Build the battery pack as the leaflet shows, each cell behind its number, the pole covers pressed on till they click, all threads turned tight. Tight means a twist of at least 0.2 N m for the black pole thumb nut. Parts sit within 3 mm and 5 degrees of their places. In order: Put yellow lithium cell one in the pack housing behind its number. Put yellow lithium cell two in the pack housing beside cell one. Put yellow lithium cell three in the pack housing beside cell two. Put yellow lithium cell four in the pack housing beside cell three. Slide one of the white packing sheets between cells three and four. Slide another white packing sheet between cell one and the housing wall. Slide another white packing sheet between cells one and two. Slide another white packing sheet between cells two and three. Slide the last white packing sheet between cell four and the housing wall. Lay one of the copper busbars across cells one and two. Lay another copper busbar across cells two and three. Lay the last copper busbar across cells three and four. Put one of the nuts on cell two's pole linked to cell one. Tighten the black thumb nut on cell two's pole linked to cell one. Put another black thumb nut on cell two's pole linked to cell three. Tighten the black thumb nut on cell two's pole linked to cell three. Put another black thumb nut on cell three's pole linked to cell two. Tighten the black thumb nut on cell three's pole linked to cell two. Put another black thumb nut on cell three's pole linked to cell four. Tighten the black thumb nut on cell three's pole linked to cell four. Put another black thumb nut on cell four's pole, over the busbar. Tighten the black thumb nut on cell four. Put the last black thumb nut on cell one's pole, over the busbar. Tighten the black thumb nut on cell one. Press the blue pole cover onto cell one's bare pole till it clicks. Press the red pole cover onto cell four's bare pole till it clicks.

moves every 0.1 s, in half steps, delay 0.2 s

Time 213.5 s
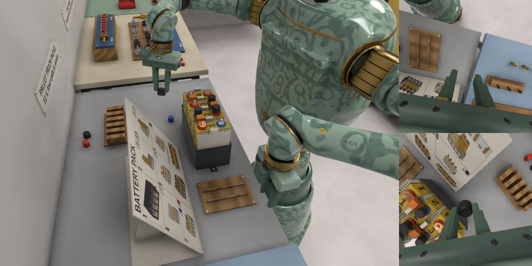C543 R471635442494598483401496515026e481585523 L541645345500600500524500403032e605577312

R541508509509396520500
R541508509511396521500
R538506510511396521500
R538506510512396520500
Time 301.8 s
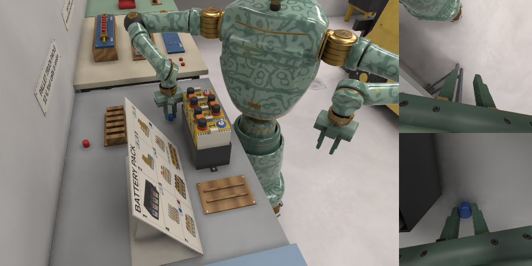C543 R471689476500600500409500459023e434615536 L604670410500600501581500441032e675613421

R508378487
R511378485
R516378481e503446469
R528390471
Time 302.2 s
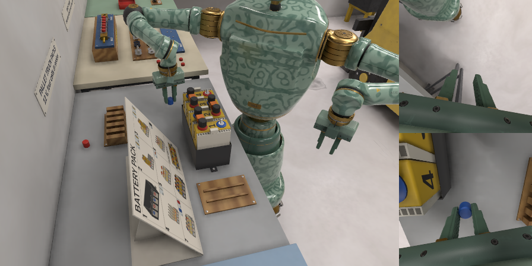C543 R472665474500600500408500460023e434608536 L604670410500600501581500441032e675613421

R544412455
R561442436
R573472423
R582492414
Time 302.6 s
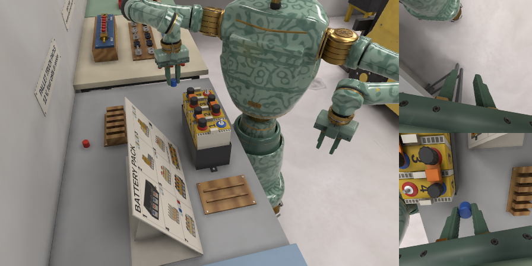C543 R478643468499600500408500460023e435596525 L604670410500600500581500441032e675613421

R584498410
R586500409
R587500408
R585502412
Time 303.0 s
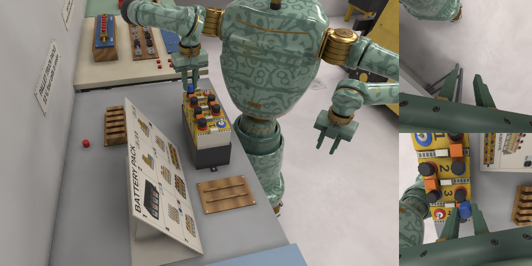C543 R492639452499600501409500460023e443591499 L604670410500600501581500441032e675613421

R580502418
R564508431
R545520452
R523520474
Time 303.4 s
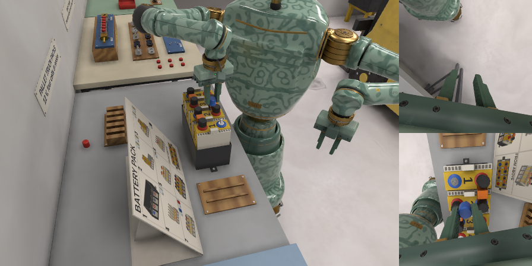C543 R513639431499600501409500460023e458589478 L604670410500600501581500441032e675613421

R509512492
hold
R500500500
hold
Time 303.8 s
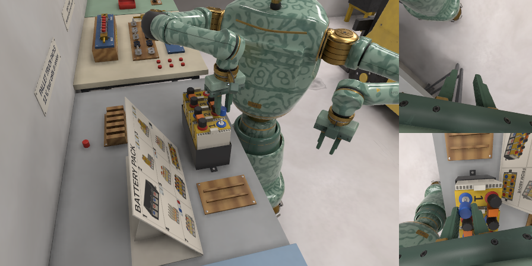C543 R519642424500600501408500460023e465591472 L604670410500600501581500441032e675613421

hold
R498516501
R498530501
R498534501
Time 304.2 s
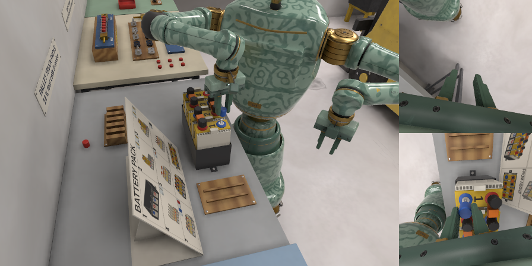C543 R519642424500600500408500460023e465591471 L604670410500600501581500441032e675613421

R500528500
R500526500
R500530500
R499534498
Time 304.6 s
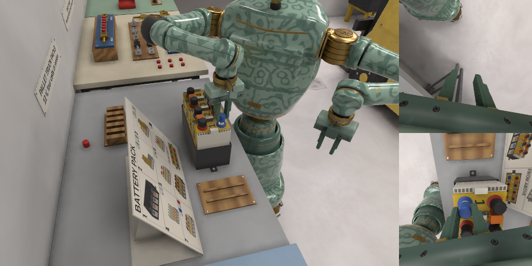C543 R519648424500600501408500460023e464595471 L604670410500600501581500441032e675613421

R499522498
R499524498
hold
hold
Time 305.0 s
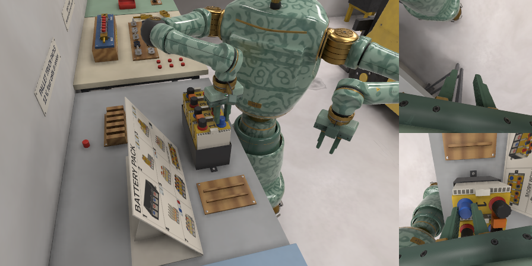C543 R519652424500600500408500460023e463597471 L604669410500600500581500441032e675613421

hold
R499510498
R499500498
R499498498
hold
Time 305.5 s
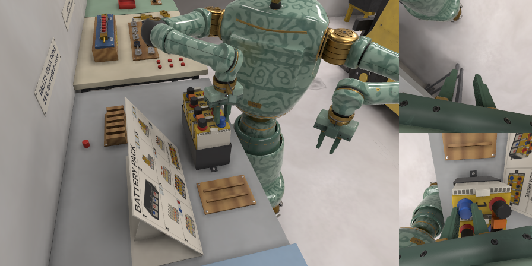C543 R519652424500600500408500460023e463597471 L604670410500600500581500441032e675613421

hold
hold
R501498497500500500513
hold
hold
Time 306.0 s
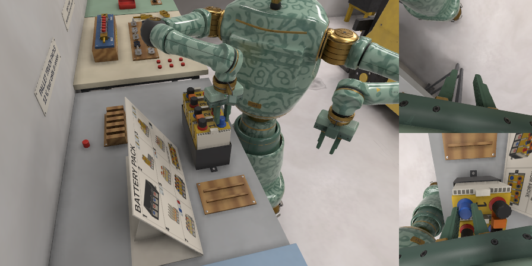C543 R519652424500600500409500460023e463597471 L604669410500600501581500441032e675613421

hold
R499494503
R497470502
R489446502500502500500
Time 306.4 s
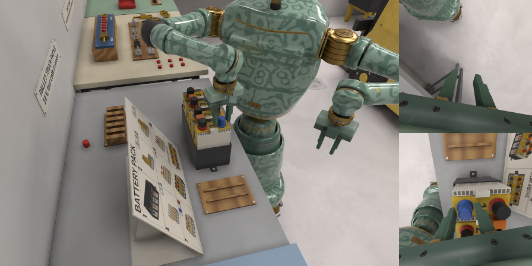C543 R519652424500600500409500460036e463597471 L604670410500600501581500441032e675613421

R465442505498510501500
R435450508497518502500
R405456510497526502500
R381460511495532503500
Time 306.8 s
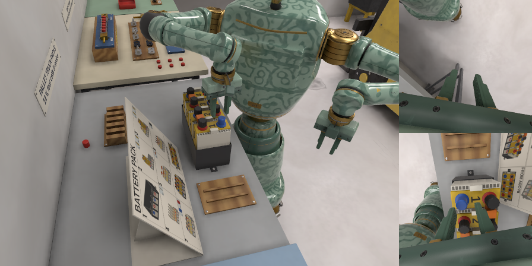C543 R515643424499600500407499463036e462591474 L604670410500600501581501441032e675613421

R374460511495534503500
R374460514495536503500
R373462513495536503500
R373464513495534503500
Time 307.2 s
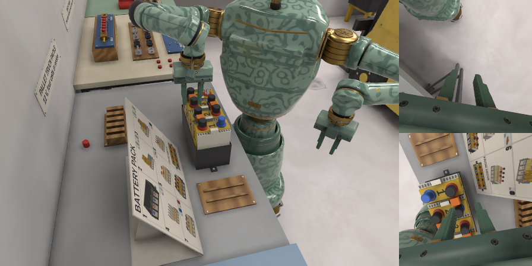C543 R491634426497600497401497484036e452587487 L604670410500600501581500441032e675613421

R370466512493536505500
R368472513493536505500
R368482513495536503500
R368494513494536502500
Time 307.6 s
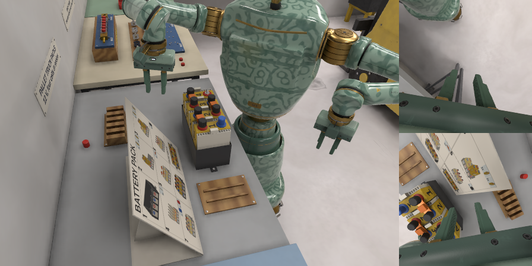C543 R464626428494600494401495511036e445584500 L604670410500600501581500441032e675613421

R371520511492534503500
R380546512493532505500
R398576510495528503500
R414598506494524502500
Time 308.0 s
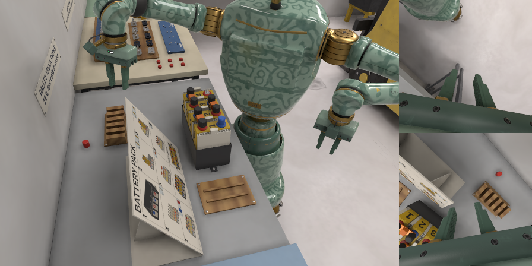C543 R435625431491599491407495537036e442586507 L604670410500600501581500441032e675613421

R423610505494522502500
R427612507495520503500
R429612506495520503500
R429614506494520502500
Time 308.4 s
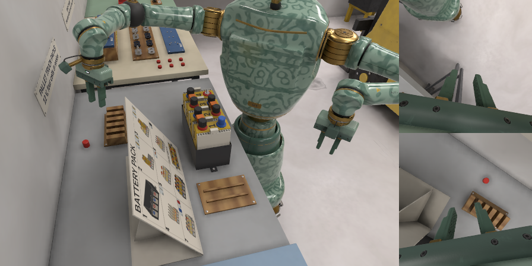C543 R416645433489599489416497554036e438598509 L604670410500600501581500441032e675613421

R429614506494518502500
R431608506496518501500
R447588505496514501500
R463564503497510502500
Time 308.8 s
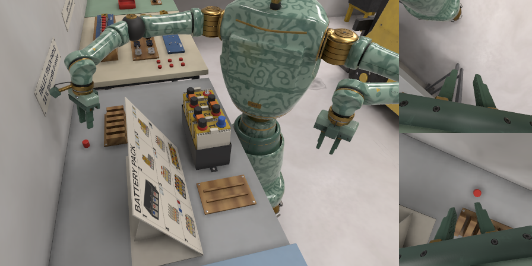C543 R400669434486598487425498566036e438610507 L604670410500600501581500441032e675613421

R481534501497506502500
R501502504501500497500
hold
R498502501502500499500
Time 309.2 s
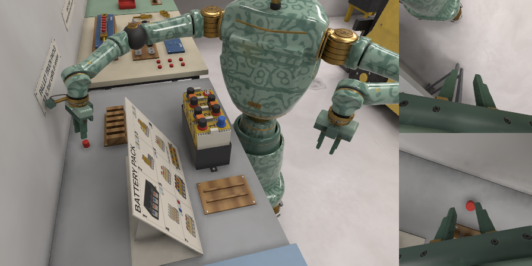C543 R393679435485598486429499571036e439615504 L604670410500600501581500441032e675613421

hold
hold
R519496504505474504500
R535494508510444508500
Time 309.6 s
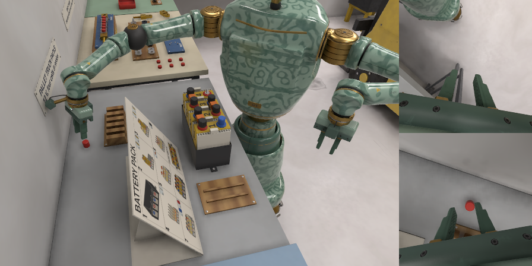C543 R393680435486598487429499571036e439616503 L604670410500600501581500441032e675613421

R526498509514424513500
R508504504516412513500
R496506501521404512500
R493506500522400514500
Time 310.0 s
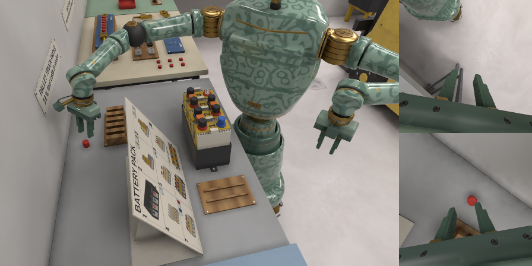C543 R397679436485598487413493548036e437614508 L604670410500600501581500441032e675613421

R491504501522400514500
R491504501524400513500
R491506501525398512500
R491506501525398512500
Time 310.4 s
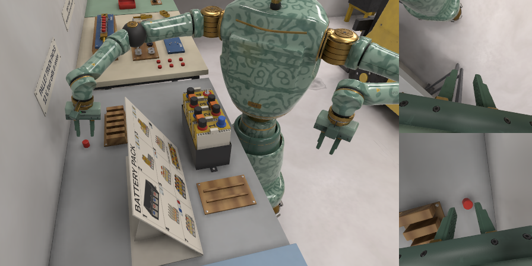C543 R397681436483598491405482476036e438614505 L604670410500600501581500441032e675613421

R493506500526400509500
R491506501525402507500
R493504500522416507500
R494504502518436505500
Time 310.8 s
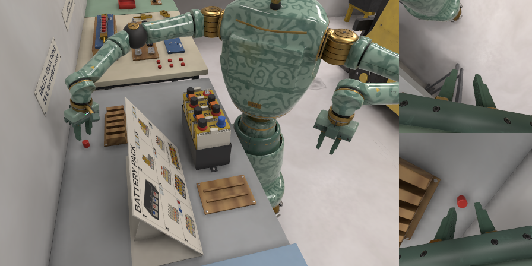C543 R394682436481598496458488410036e440613501 L604670410500600501581500441032e675613421

R498500501511464502500
R501500502
R500498500500498500500
hold
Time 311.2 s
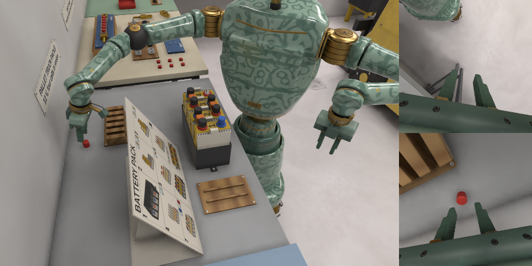C543 R393683436479598499506500400036e441613498 L604670410500600501581500441032e675613421

hold
R502522506
R502542511
R501548509
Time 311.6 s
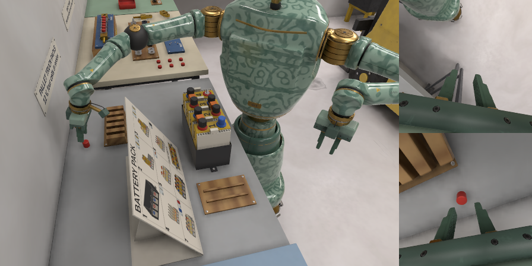C543 R393683436479598499507500400036e441613498 L604670410500600501581500441032e675613421

R502542503
R503524501
R500506500
hold
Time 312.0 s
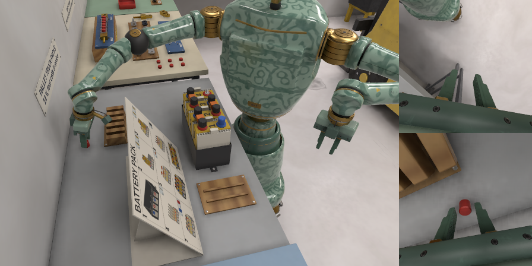C543 R393692438480598499507500400036e441618498 L604670410500600501581500441032e675613421

hold
R501498502501500502464
hold
hold
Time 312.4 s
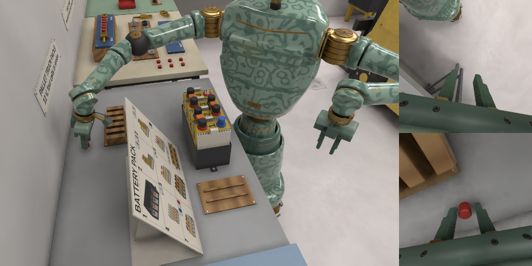C543 R394694438479598499507500400036e442619497 L604670410500600501581500441032e675613421

hold
R500494500
R506472501
R515444504499502498500
R531414510499506498500
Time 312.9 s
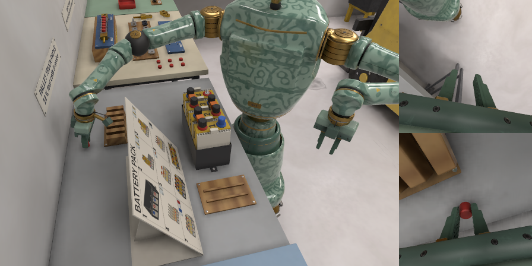C543 R394693438479598499507500400023e442618497 L604670410500600501581500441032e675613421

R546396514500508500500
R553388514502508499500
R556388515501508497500
R562394516501510497500
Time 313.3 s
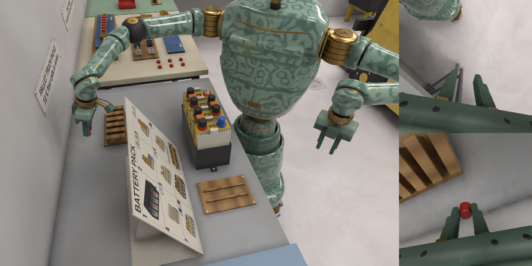C543 R400677439478598499503499400023e438608506 L604670410500600501581500441032e675613421

R570400520501510497500
R586418523501512497500
R603440526502516499500
R614462528503518498500
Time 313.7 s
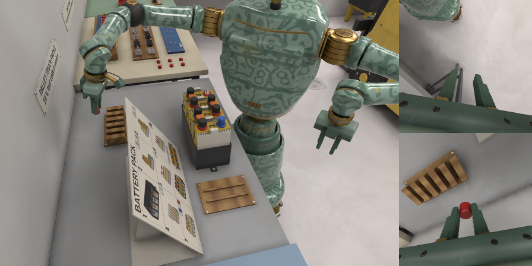C543 R413653443479598500496499400023e437596514 L604670410500600501581500441032e675613421

R621476531502520496500
R624482531501520497500
R624484531501518497500
R624484531501518497500
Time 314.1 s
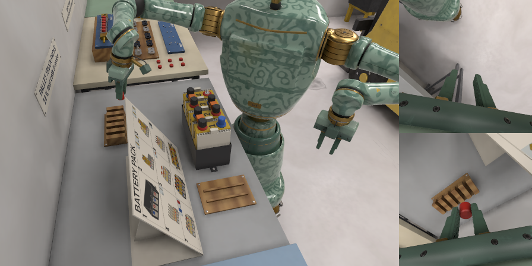C543 R433644448479598503486499401023e437591519 L604670410500600501581500441032e675613421

R624484531502520499500
R624486531502520499500
R624490531502518496500
R624494531502518496500
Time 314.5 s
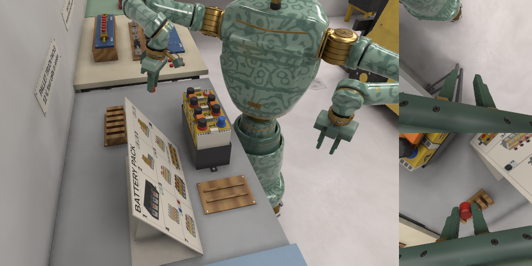C543 R462640456480598505470499405023e439588516 L604670410500600501581500441032e675613421

R624496531502520499500
R623500530502520499500
R614506528502518499500
R586516523501512497500
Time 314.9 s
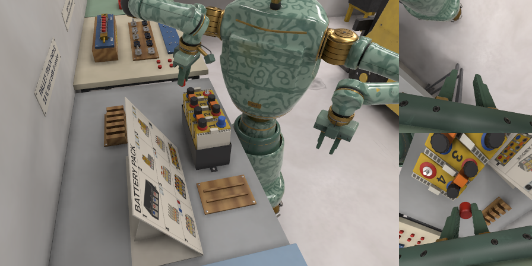C543 R488639462480598508457499410023e443586504 L604670410500600501581500441032e675613421

R555522516501508497500
R527516508
hold
R503500501
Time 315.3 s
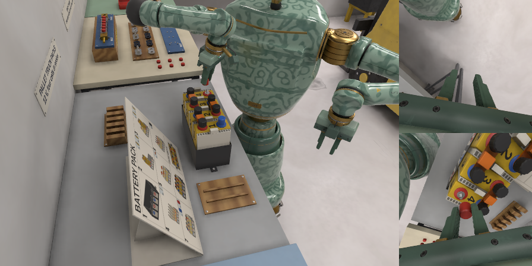C543 R506641467481598510449499414023e450588489 L604670410500600501581500441032e675613421

hold
R501502502
R499516503
R499530503
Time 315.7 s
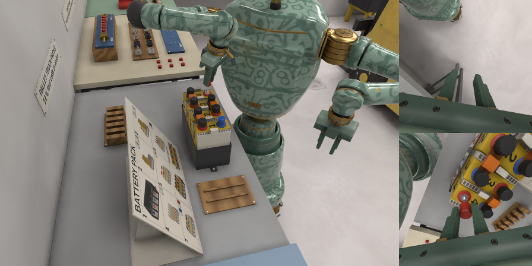C543 R508642467482598511448500415023e450589488 L604670410500600501581500441032e675613421

R498532501
R498526501
R499524503
R499524503500500500500
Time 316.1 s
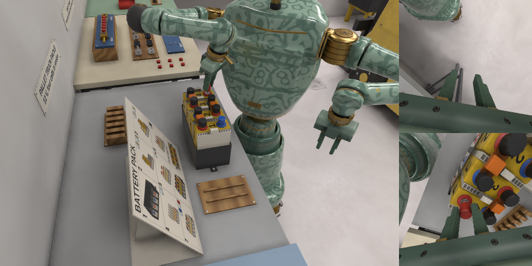C543 R508648468482598511448500415023e450592487 L604670410500600501581500441032e675613421

R498524501
R497526502
R497528502
hold
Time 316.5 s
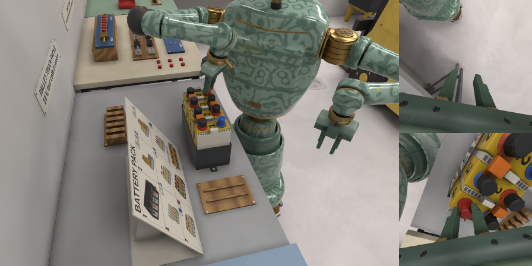C543 R508651468481598511448499415023e450594486 L604669410500600500581500441032e675613421

hold
hold
R497508502
R497498502
R497496502
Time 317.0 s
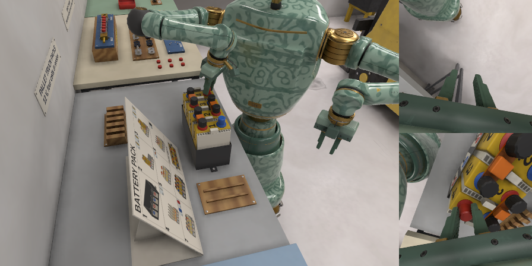C543 R508652468482598511448500415023e450595486 L604670410500600501581500441032e675613421

hold
hold
hold
R498496501500500500521
hold
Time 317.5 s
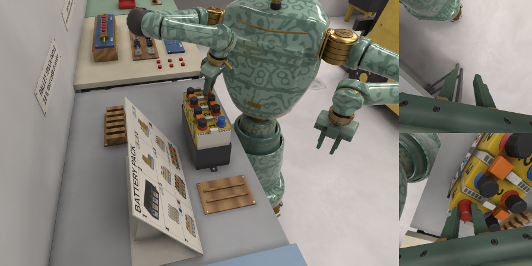C543 R508652468482598511448500415023e449595487 L604670410500600501581500441032e675613421

hold
hold
R501496502
R501474502
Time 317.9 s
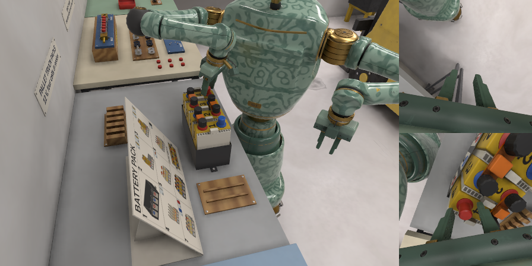C543 R508652468482598511448500415044e449594487 L604669410500600501581500441032e675613421

R498452501
R486448497499500498500
R469454494497500495500
R447460505495500489500
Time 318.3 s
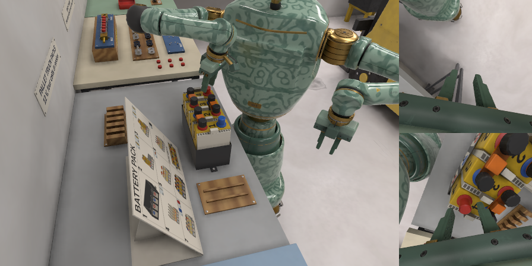C543 R507646468482598511448500415044e450591488 L604670410500600501581500441032e675613421

R432462518493500486500
R425460539490500485500
R427458553490500485500
R445464550491500487500
